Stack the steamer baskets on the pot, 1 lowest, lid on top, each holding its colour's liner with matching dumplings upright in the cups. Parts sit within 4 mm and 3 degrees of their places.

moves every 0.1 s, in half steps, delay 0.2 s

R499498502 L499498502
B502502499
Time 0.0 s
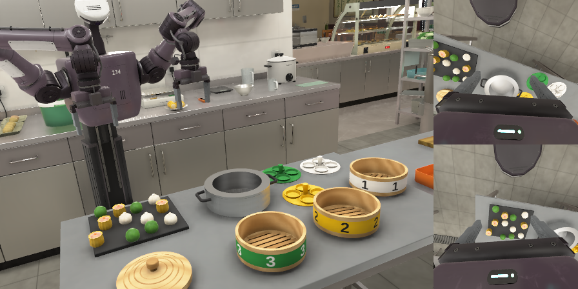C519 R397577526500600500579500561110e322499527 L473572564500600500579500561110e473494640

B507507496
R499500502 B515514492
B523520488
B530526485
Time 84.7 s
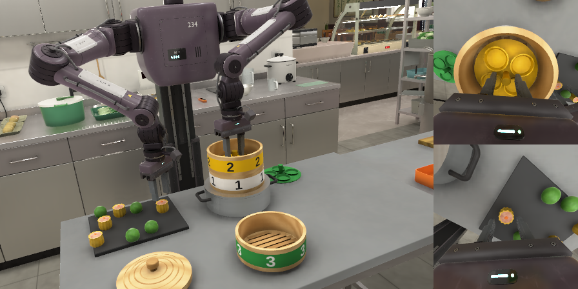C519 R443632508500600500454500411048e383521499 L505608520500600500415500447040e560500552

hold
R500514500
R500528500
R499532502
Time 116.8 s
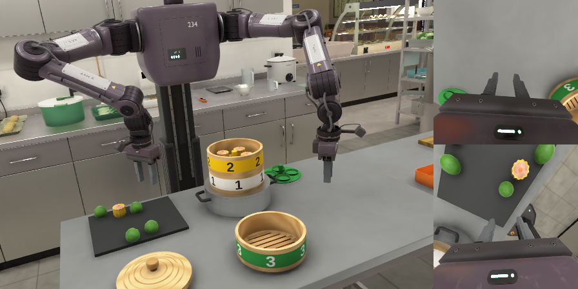C519 R431625521500600500415500553048e368517506 L575625502500600500462500407033e574513564

hold
R501498503
R503498503
hold
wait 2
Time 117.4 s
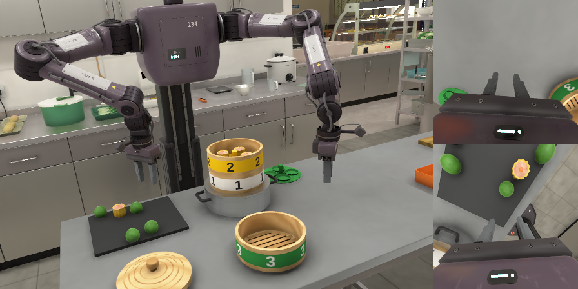C519 R431625521500600500415500553048e368517506 L575625502500600500462500407033e574513564

B502496500
B507485499
B513471498
B517464498
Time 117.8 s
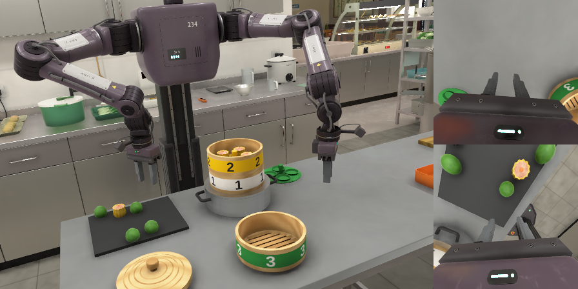C519 R431625521500600500415500553048e368517505 L575625501500600500462500407033e573513564

B516466498
B511477499
hold
hold
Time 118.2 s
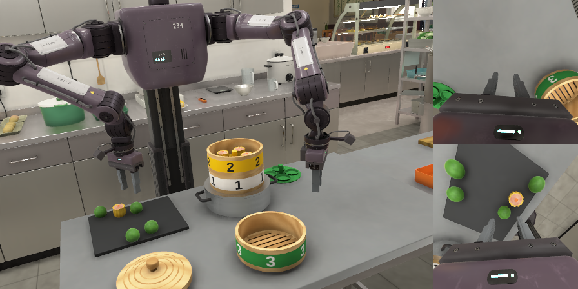C519 R417626506501600501416500554048e356517493 L560625485501600501462501408033e561513550

hold
hold
hold
hold
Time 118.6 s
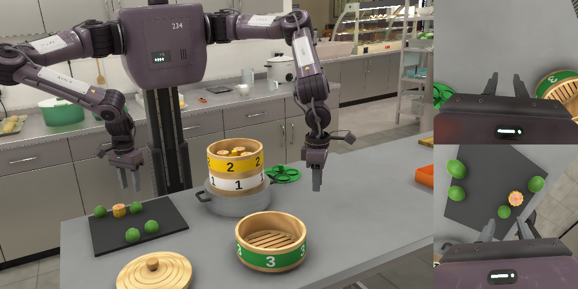C519 R420624510500600500415500553048e357517492 L564625489500600500462500407033e562513551

hold
hold
hold
hold
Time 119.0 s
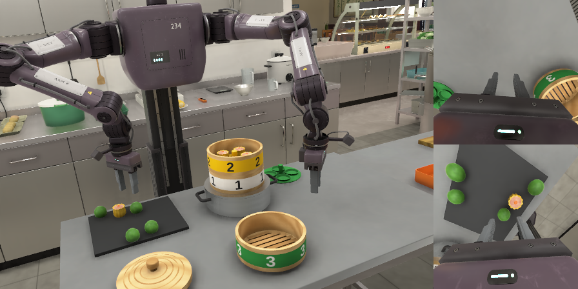C519 R418625508500600501415500553048e356517493 L562625487500600500462500408033e561513550

R492504499
R478512495
R466520493
R462524494e466510529 L496498501
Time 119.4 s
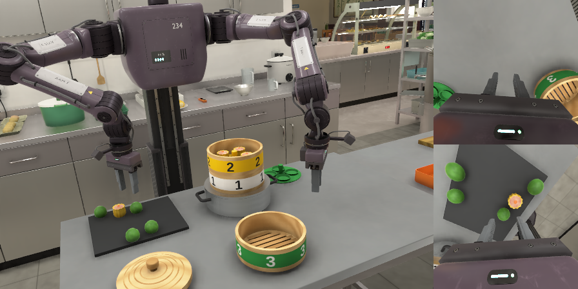C519 R418626508500600500415500553048e355517494 L563625488500600500462500407033e562513550

R468522494e471512526
R476518497
R485512500
R494506500
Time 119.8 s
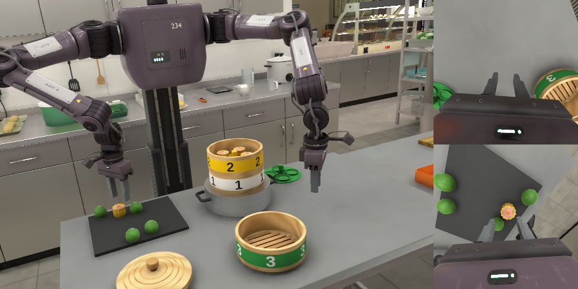C519 R410631506500600500415500553048e349519499 L562625487500600500462500408033e561513550

hold
hold
hold
R497514501
R498528499
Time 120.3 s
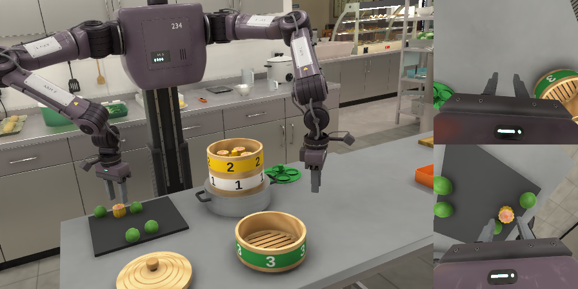C519 R409632506500600500415500553048e347519501 L562625487500600500462500408033e561513550

R498532499
R500532500
R499530502
R499522504
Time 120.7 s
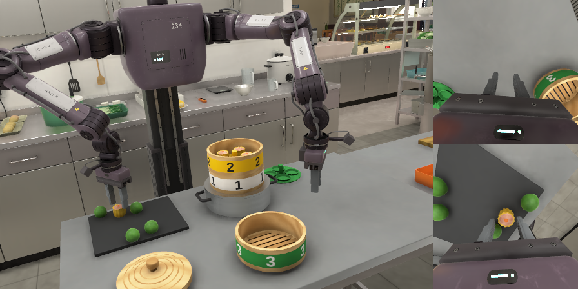C519 R408638505500600500415500553048e350522499 L562625487500600500462500408033e561513550

R499512504
hold
hold
R499498502500500500486
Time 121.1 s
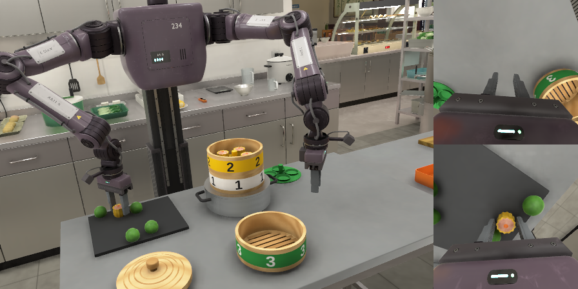C519 R408643506500600500415500553048e351524499 L562625487500600500462500408033e561513550

hold
hold
hold
hold
hold
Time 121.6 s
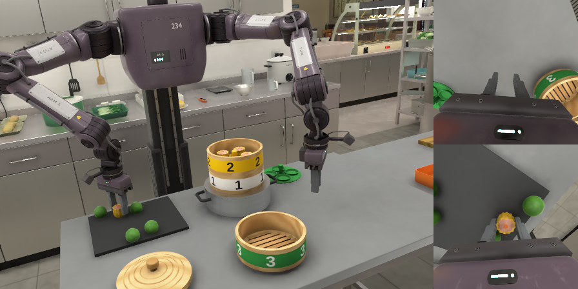C519 R408643506500600500415500553036e351524499 L562625487500600500462500408033e561513550

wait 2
R501496503
R501486503
R502472501
R504454501
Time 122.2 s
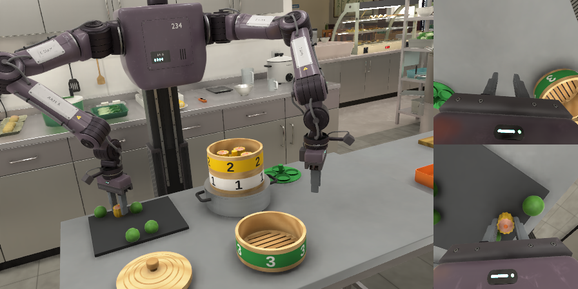C519 R408642506500600500415500553034e351524498 L562625487500600500462500408033e561513550

R510444503
R513452504e502482494
R514464502
R510476501500498500500
